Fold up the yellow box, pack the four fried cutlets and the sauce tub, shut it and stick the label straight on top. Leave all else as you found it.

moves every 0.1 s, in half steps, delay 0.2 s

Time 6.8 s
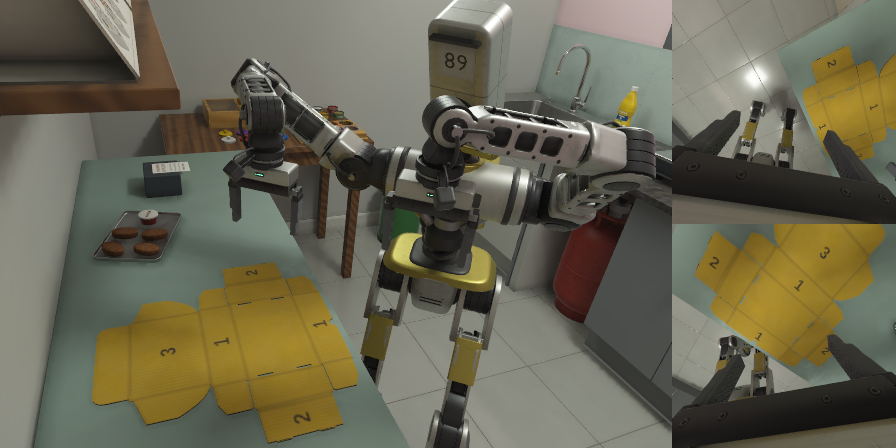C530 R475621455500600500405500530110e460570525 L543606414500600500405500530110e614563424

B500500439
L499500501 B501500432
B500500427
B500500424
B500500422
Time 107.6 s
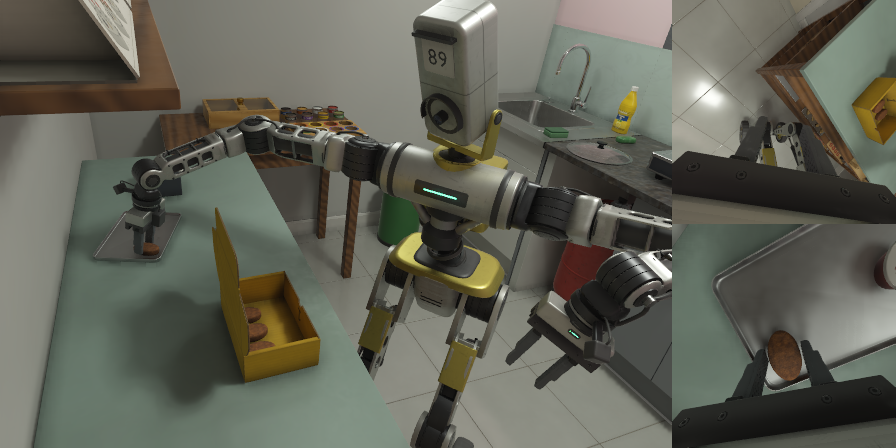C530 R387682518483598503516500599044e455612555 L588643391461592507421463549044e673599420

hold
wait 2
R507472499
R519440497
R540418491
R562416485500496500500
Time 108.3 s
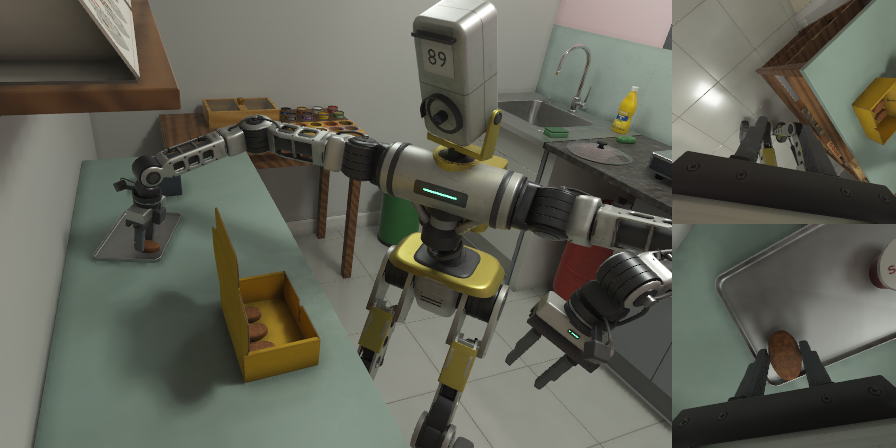C530 R388678518483598503516500599040e455612556 L587643391461592507421463549044e673599420

R589440477500490497500e529518544
R611468471500484494500e532526542
R620482466500480494500
R623486463500478494500
R624490465501478492500
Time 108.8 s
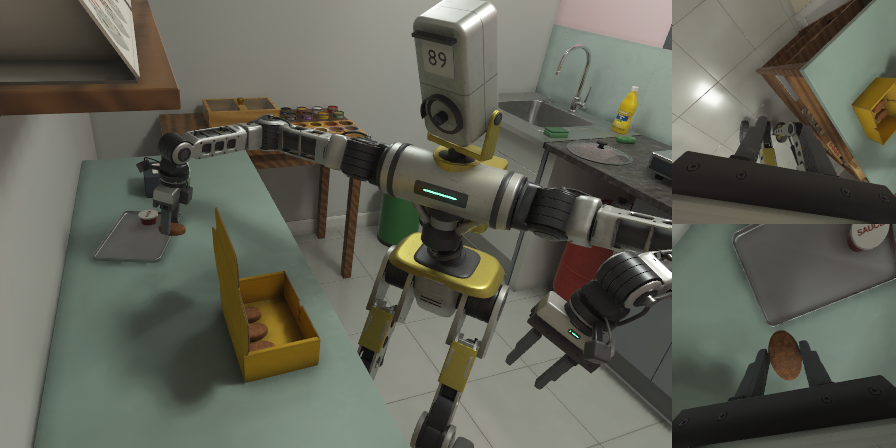C530 R410662513484599501507500600040e462615568 L587642391461592507421463549044e673600420

R623490463501478492500
R623494461501474492500
R624498459502472490500e496502496
R622502456502472490500e485498484
R614504447501472492500
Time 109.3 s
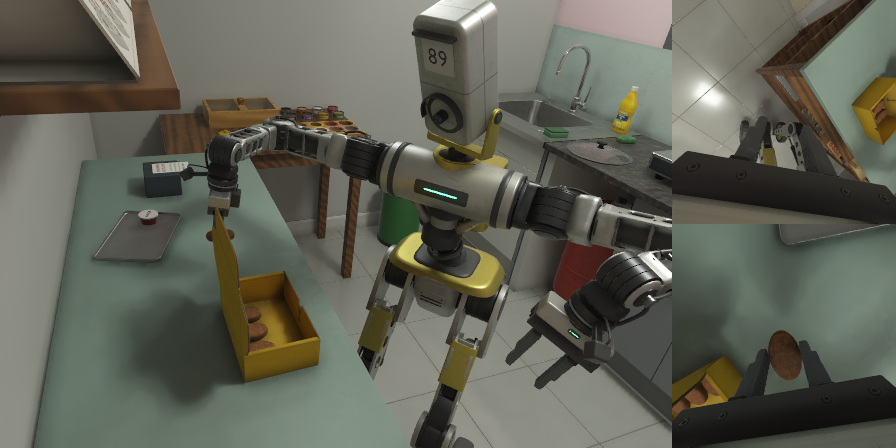C530 R442659504489599499485499599040e466617573 L588643391461592507421463549044e673599420

R597506425501478492500
R578508401499484493500
R569510391500486494500
R566514391500486497500e450448362
R560532396499490501500
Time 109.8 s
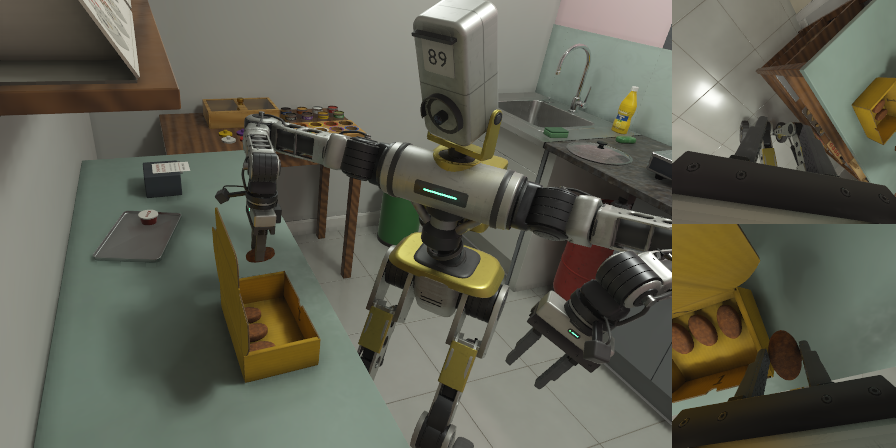C530 R468660485494600498466499594040e457611559 L587642391461592507421463549044e673599420

R547554405496496504500
R527574431496498504500
R508580455496498504500
R500570479
R499552493
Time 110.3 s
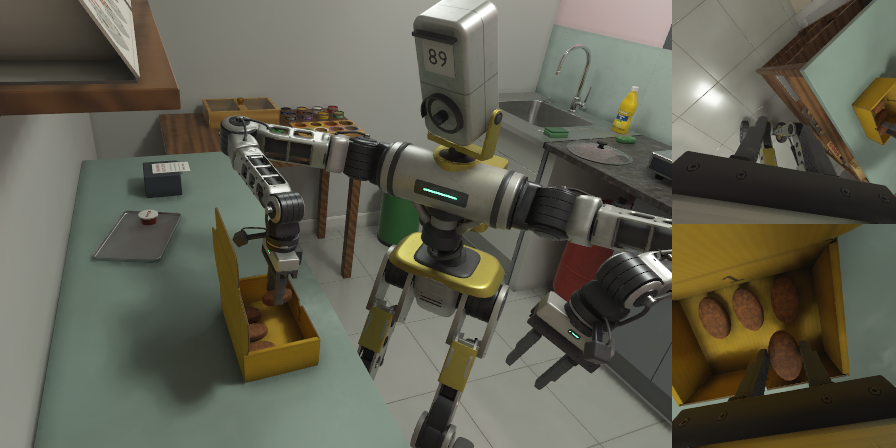C530 R480673462490599496460499592040e449604527 L588643391461592507421463549044e673599420

R499528499
R500510500
hold
hold
R500500500500500500508
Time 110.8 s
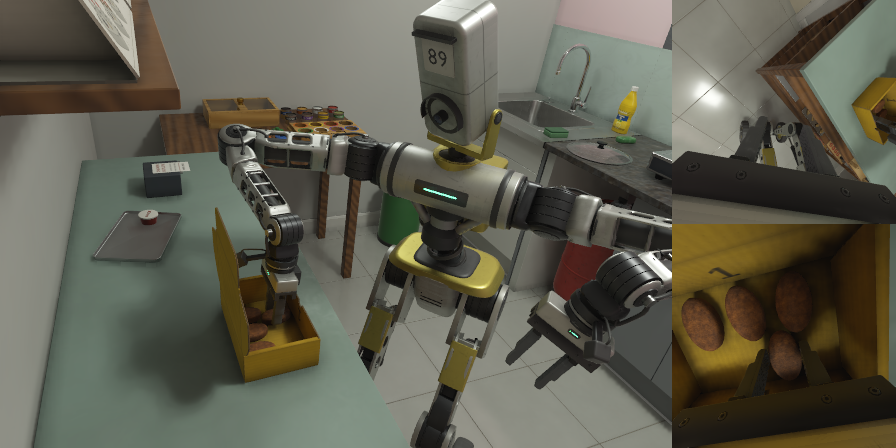C530 R479682460490599496460500592040e449608522 L588642391461592507421463549044e673599420

hold
hold
hold
R507456502e501476504
R511414512501500499500
R495404542503500495500
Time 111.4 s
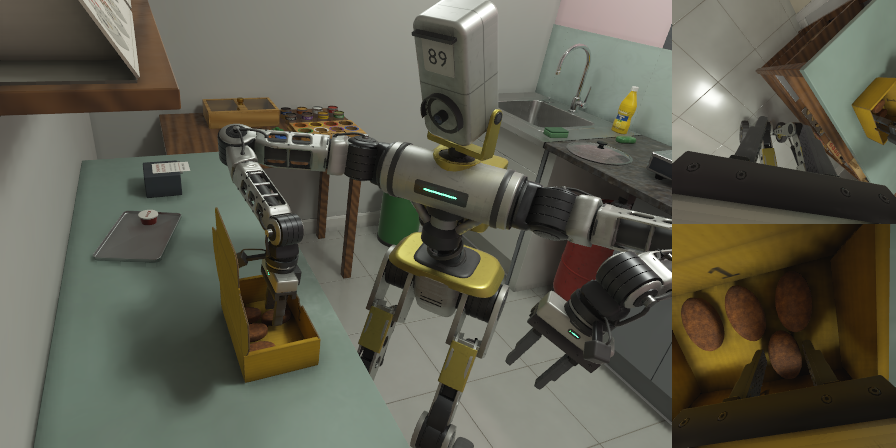C530 R479682460490599496460500592048e449608522 L588643391461592507421462549044e673599420

R473420578506502489500
R452448599
R441476608501502499500
R435490614500504503500
R430494611501506504500e566560626
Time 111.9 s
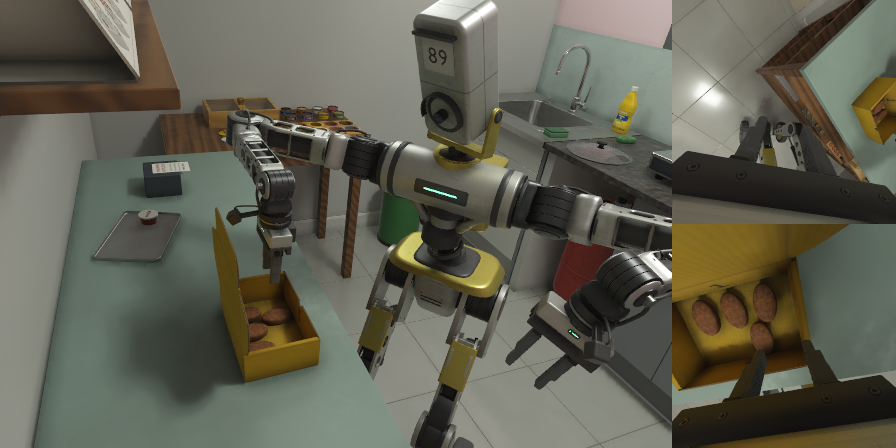C530 R475662474495600498460500592048e451605543 L587643391461592507421462549044e673599420

R416496593500506506500
R401498575499506508500
R384500560499508511500
R378502552498510510500e521514521
R382504559498508510500e520512520
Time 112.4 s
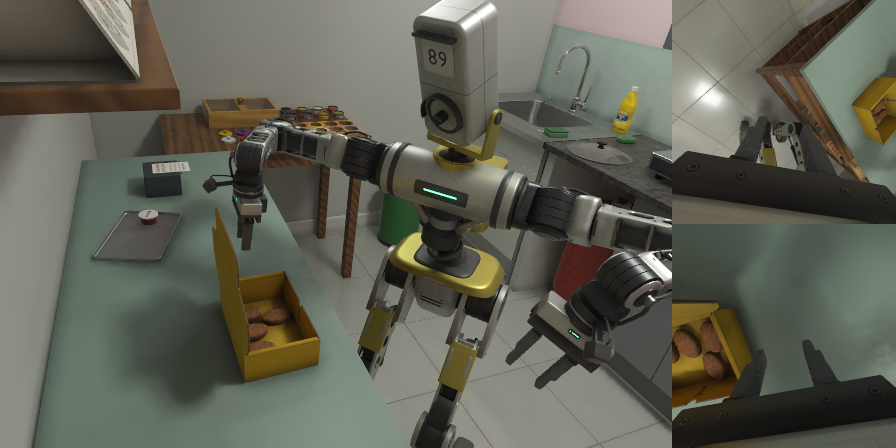C530 R453659499491599496464500593048e466618572 L588642391461592507421462549044e673599420

R391506573499506508500e523510523
R400508586501506507500e522514518
R405510592500506506500
R408510595500504506500
R408510598500504506500
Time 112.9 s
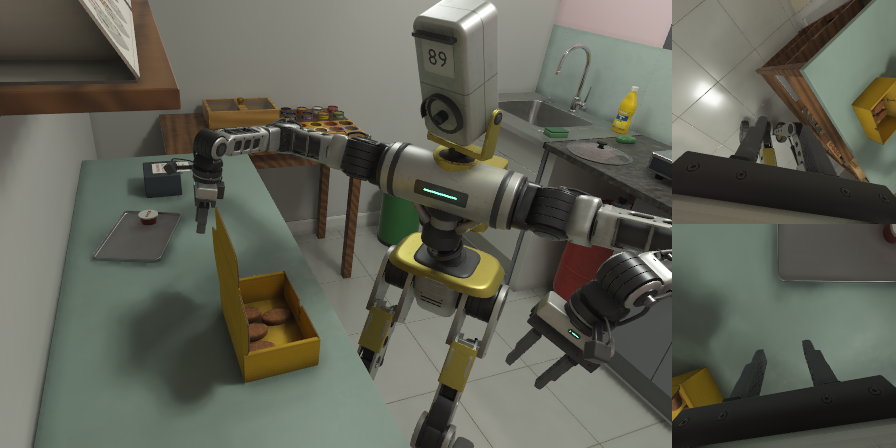C530 R423660516483598495471500596048e471621578 L588642391461592507421462549044e673599420

R408510598500504506500e499502499
R406512596501504504500e487498488
R408510595501504504500e477490480
R409514594500504506500e472486474
R416530577e461484462
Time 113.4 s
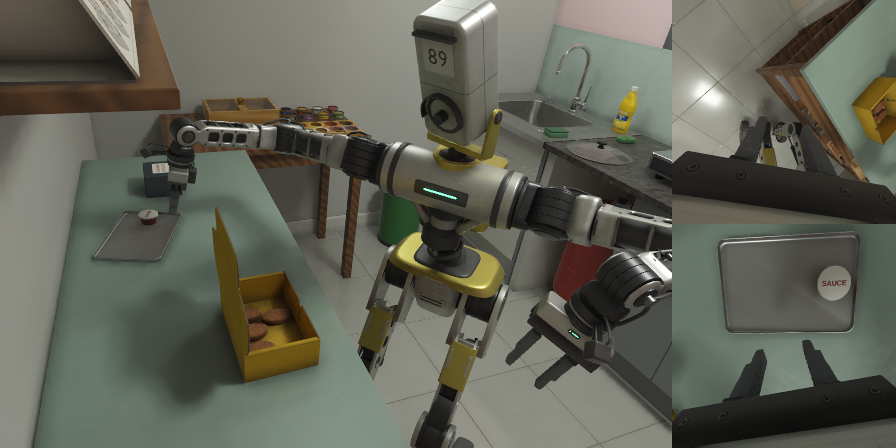C530 R398663541480598494474501597048e472621578 L588643391461592507421462549044e673599420

R426544555501502504500
R454530533
R482510516503502503500
hold
hold
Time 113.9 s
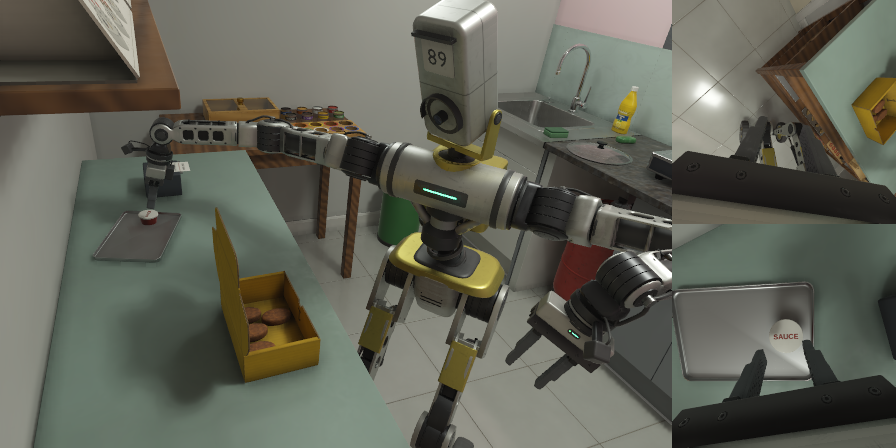C530 R379670557477597493476501597048e463617569 L587643391461592507421463549044e673599420

hold
hold
R493522498500500500519
R485542495
R486542496
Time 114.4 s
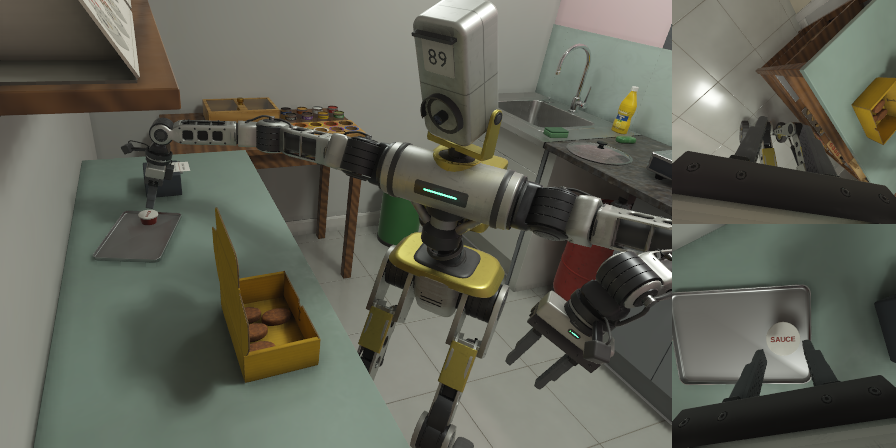C530 R378670558477597494477500597048e463617569 L588642391461592507421462549044e673599420

R493532498501500501500
R497530500
R496528498
R497516500
hold
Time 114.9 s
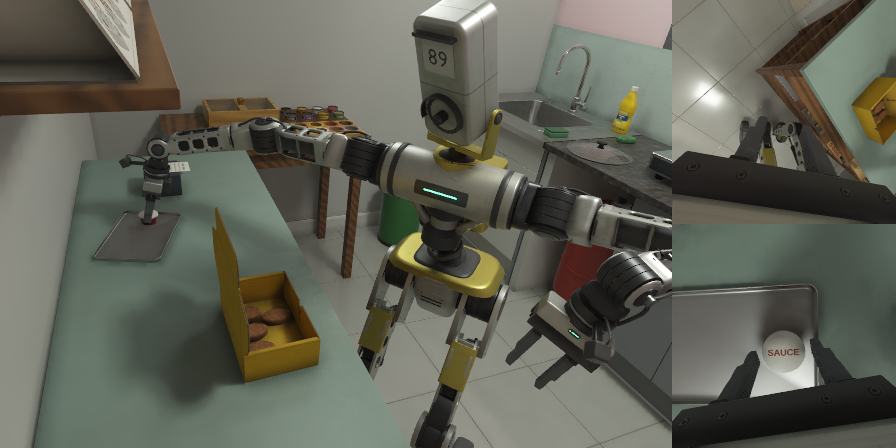C530 R376681557476597495477500597067e460615565 L588642391461592507421462549044e673599420

hold
hold
R500502500500500500497
hold
R500500500500500500497
hold
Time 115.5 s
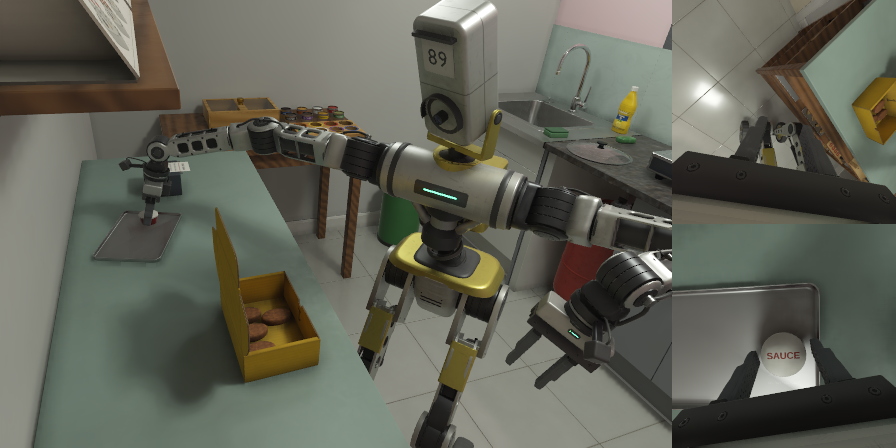C530 R376682557476597494477500597065e460615564 L588643391461592507421462549044e673599420

R500500500500500500497
R500500500
R500500500500500500497
hold
R500500500500500500497
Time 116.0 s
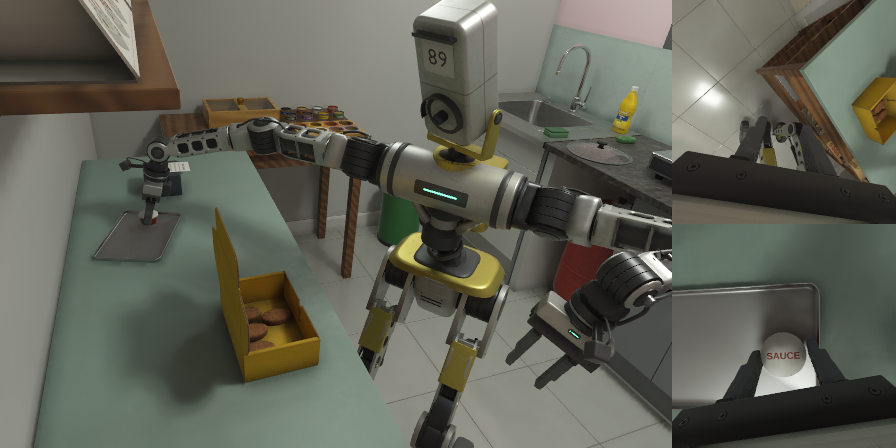C530 R376682557476597494477500597059e460615564 L588643391461592507421462549044e673599420

hold
R500500500500500500497
hold
R500500500500500500497
hold
R500500500500500500497
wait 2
R508470501
R521438500499500499500
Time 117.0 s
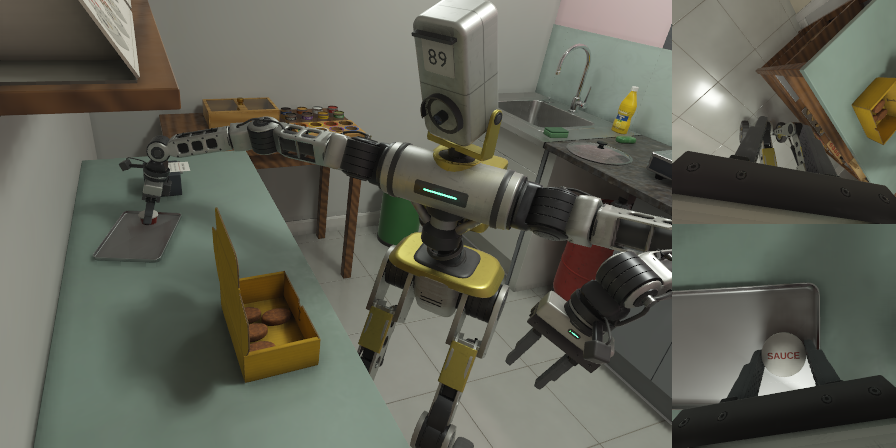C530 R376682557476597495477500597052e460615564 L588643391461592507421463549044e673599420

R541418498499500499500
R560418487
R576442456501498499500
R585472422502496496500
R589490405502496496500e526514523
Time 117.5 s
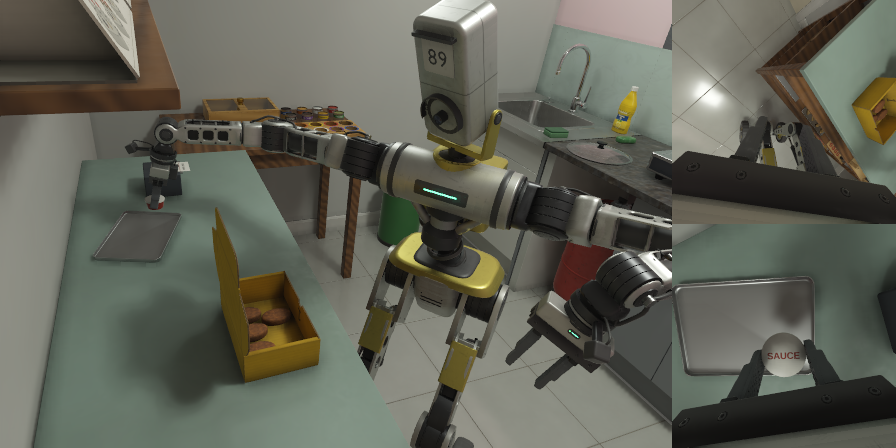C530 R384667556477597494476500597052e467618574 L587643391461592507421463549044e673599420

R591494401500496494500e518512514
R592494402500496494500e508506506
R592494402502496493500e499500499
R592494402501496492500e489496491
R592492399499496493500e481492485
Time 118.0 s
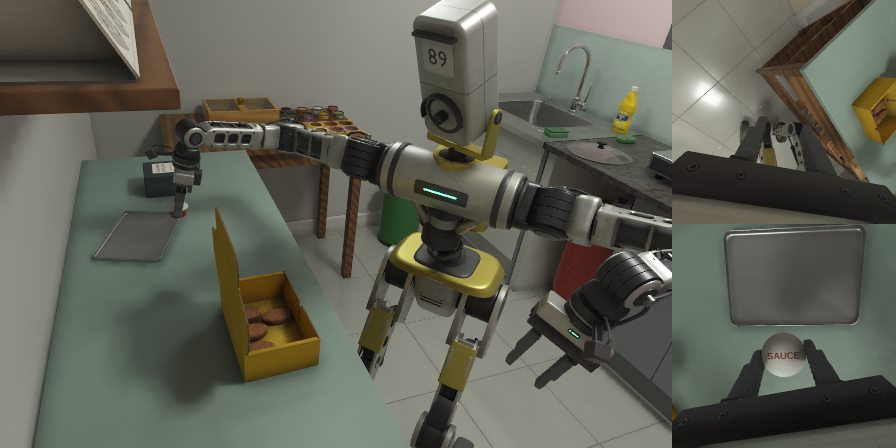C530 R408662533479598495473499596052e474621580 L588642391461592507421463549044e673599420

R595494402500496494500e474492477
R600494411501494492500
R611496429502492490500
R624502444502490487500
R626502450502490487500
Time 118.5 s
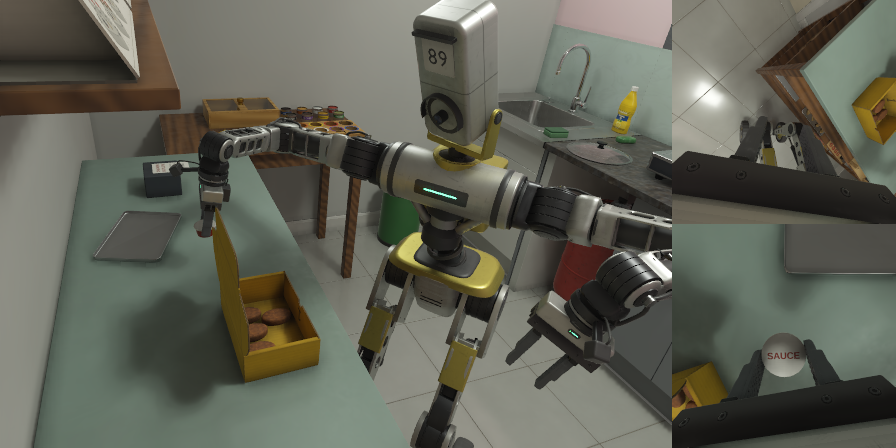C530 R433659509484599496470499595052e469619576 L587642391461592507421463549044e673599420

R618504443502492487500
R597504419501494492500
R577506394500496494500
R568508384
R567508382500496497500e449450352
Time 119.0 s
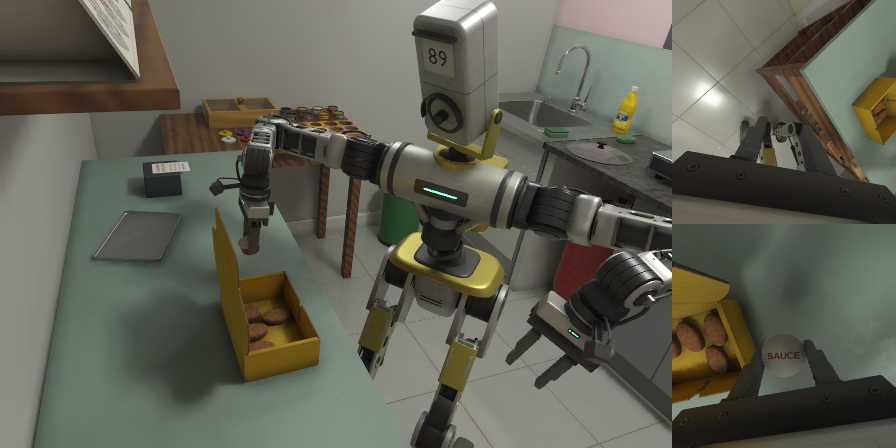C530 R463660493491600497463499593052e460613565 L588642391461592507421463549044e673599420

R565506383500496497500e468450349
R564508385499498499500e486462349
R559528389497498505500e499480357
R551550398494498511500e511494367
R533570425494500511500e516512398
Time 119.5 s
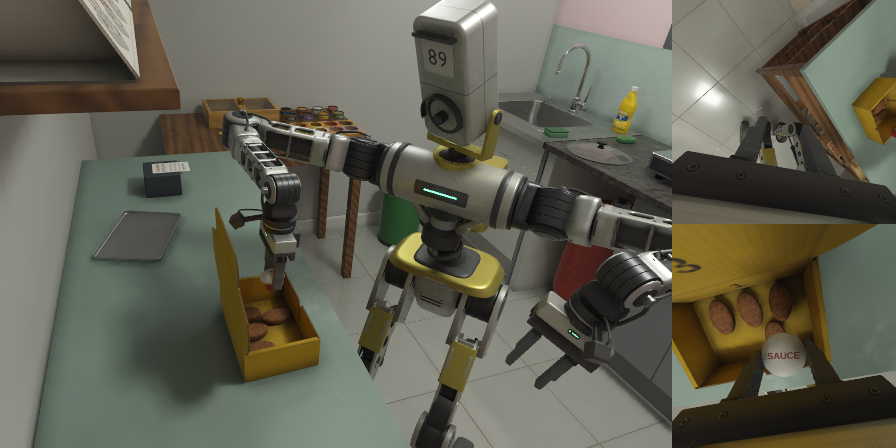C530 R480661462492600497461499592052e449601526 L588643391461592507421463549044e673599420

R513580451495500510500e513524433
R502572475
R499554490
R499530499
hold
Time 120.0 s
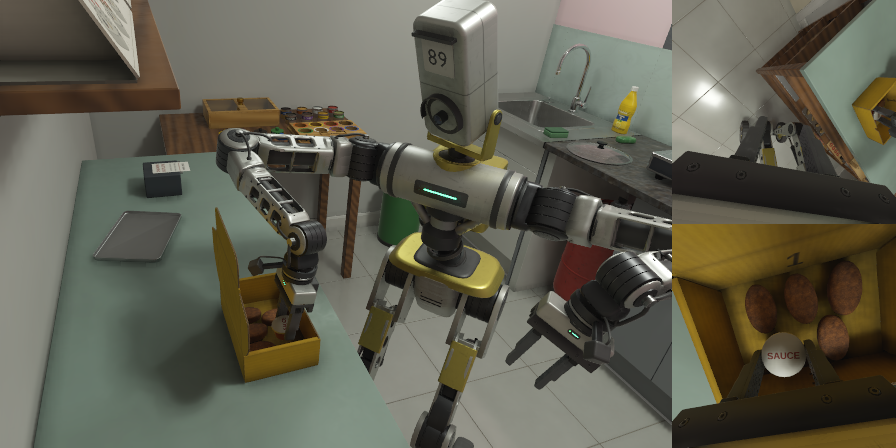C530 R487678444483598493460499592052e453604502 L588643391461592507421463549044e673599420

hold
hold
R501500501500500500508
hold
hold
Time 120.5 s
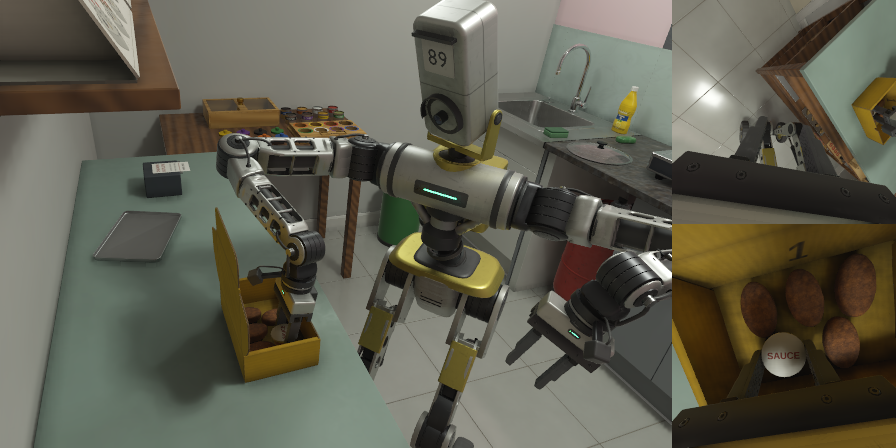C530 R487682444484598493460500592052e453606501 L588642391461592507421462549044e673599420

hold
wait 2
R505454503
R511406509500500497500
R507382523502500493500
R496378538505500488500e495448558
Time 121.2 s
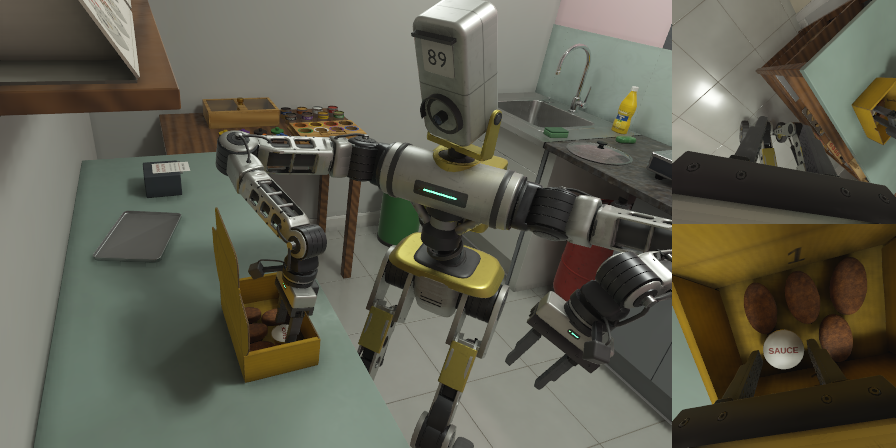C530 R488675444484598493460500592060e453604502 L587643391461592507421463549044e673599420

R492376545506500486500e496454562
R495382542506500486500e500466554
R497426527505500490500
hold
hold
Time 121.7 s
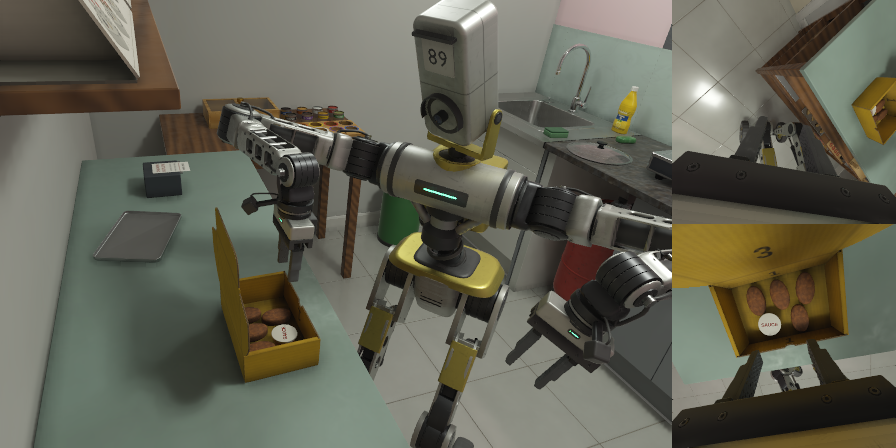C530 R487644454494600497460501592060e452593516 L588643391461592507421462549044e673599420

R500502500
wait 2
B500500497
B500500488
B500500475
R499500501 B500500462
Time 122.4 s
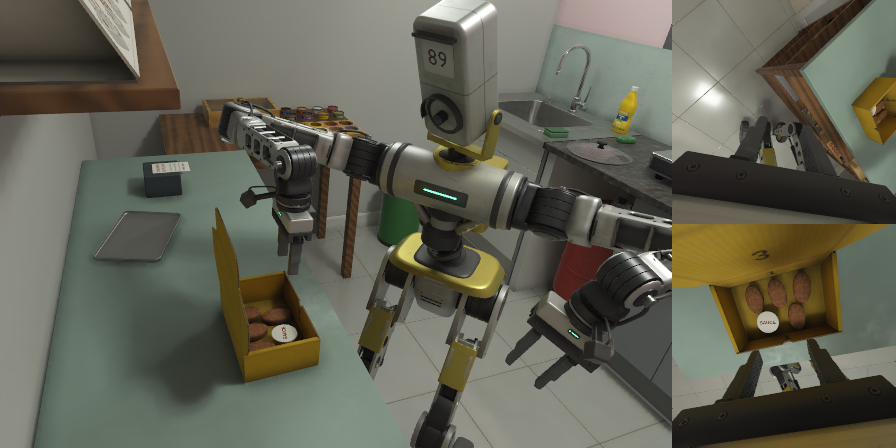C530 R487643455495600498460500592060e452592518 L587643391461592507421462549044e673599419

L497500500 B500500451
R499500501 B500500442
B500500434
B500500429
L499500501 B500500425
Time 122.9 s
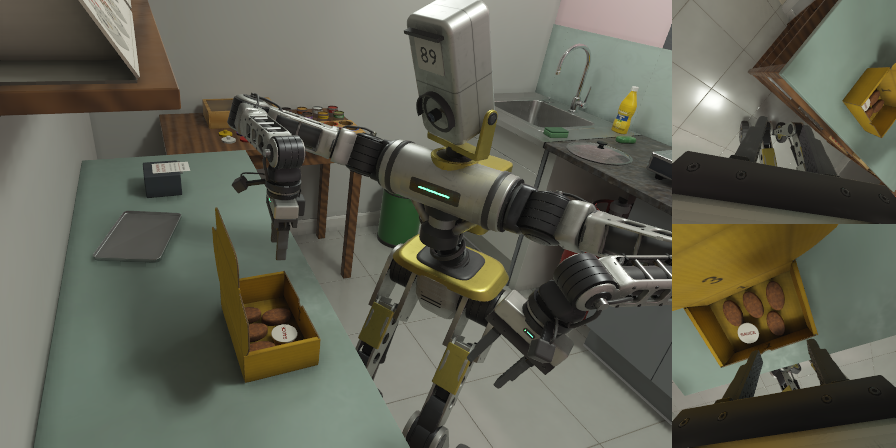C530 R480642469495600498475500597060e454592537 L569643391462592513429462560044e658599406

B500500424
B500500426
R501500501 B500500430
B500500436
R500500500 B500500443
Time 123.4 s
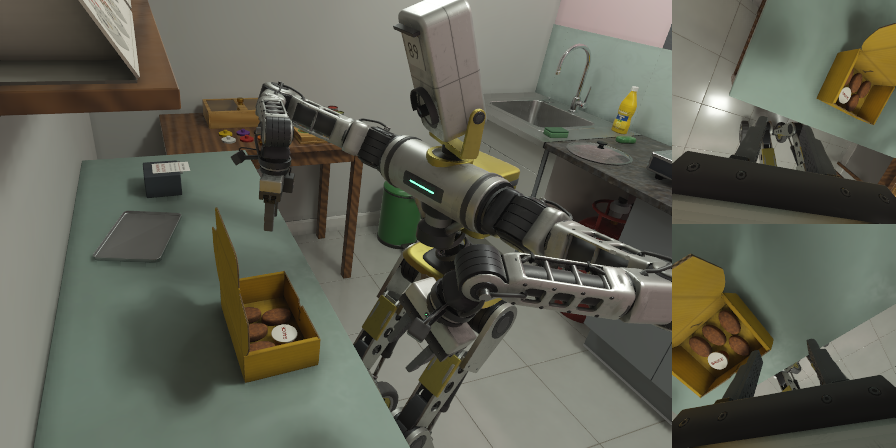C530 R473643498495600500502500600060e467592570 L537643398468592523449463577044e626599388

L501500499 B500500453
B500500465
B500500478
R500500497 L501500499 B500500490
hold
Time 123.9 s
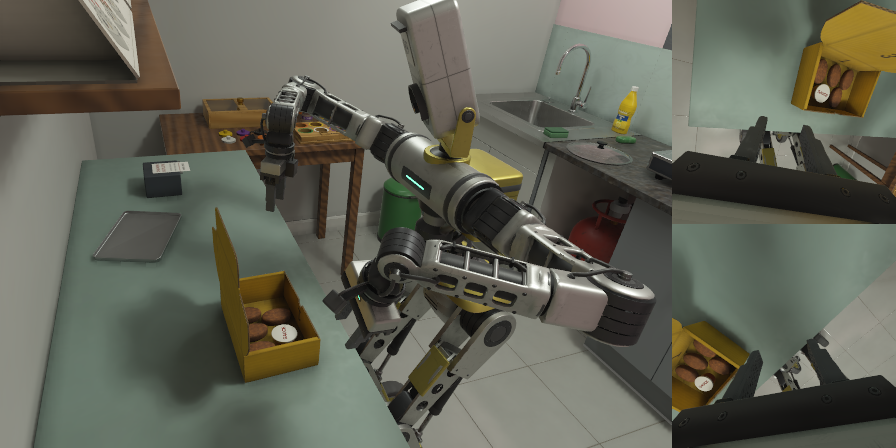C530 R473643519495600501522500598060e481592591 L516643408473592529465463586044e602599380

L501500499
hold
hold
R476494470472500487510 L493508501521478484540
R451486442446500473500 L484518503539456468540
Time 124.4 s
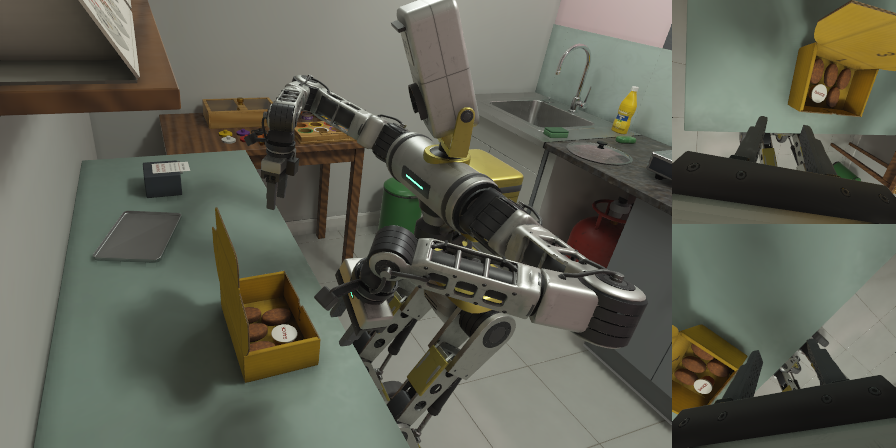C530 R473643521495600501524500597060e482592592 L514643409473592529466463586044e600599380

R437482432434500468500 L478522506546448462531
R437480432434502468500 L478520506548448460500
R437476432434502471500 L480518504548448463500
R437474432434502471500 L477516504548448463500
R437472435434502471500e480544475 L476516503548448463500
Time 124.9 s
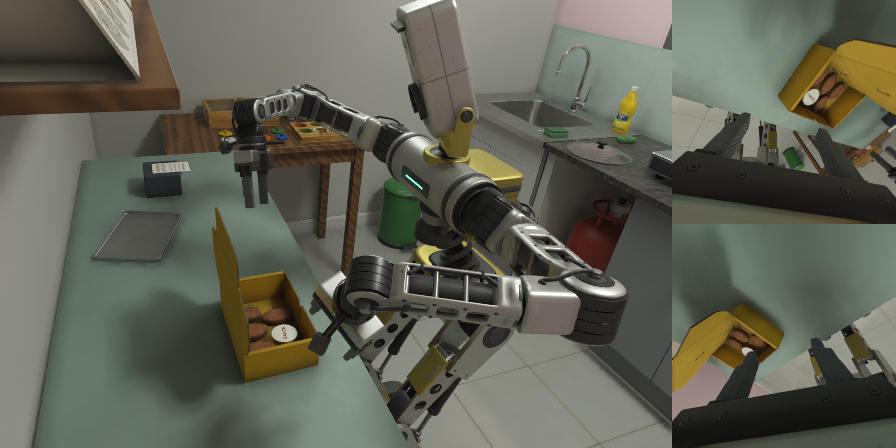C530 R462639507517590459528535589070e482600594 L510646410482584551430453553086e593599379

R437470438435502469500 L474516501546448462500e482522497
R436470439435502469500 L474516501546448462500e492538497
R440472444439502471500e476580433 L474516501548450463500e496542498
R462480467460502482500e486558454 L471516504545452466500e499534496
L469522517539456468500e500536497
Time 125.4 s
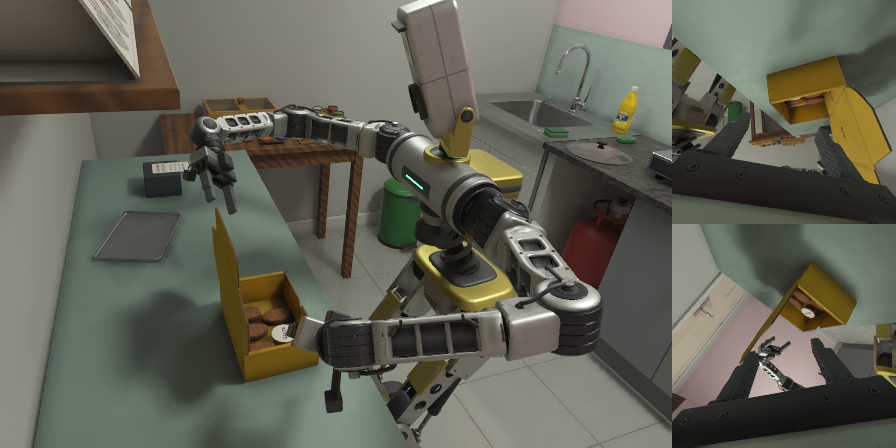C530 R445632490537542417546569556070e476614585 L504651411477563574404473493086e587604379

Re503504503 L464534553524472482500e487542501
L461548583e476546503
L469552573e471538504
L482548543e480532504
R500498500 L493542517e486526505
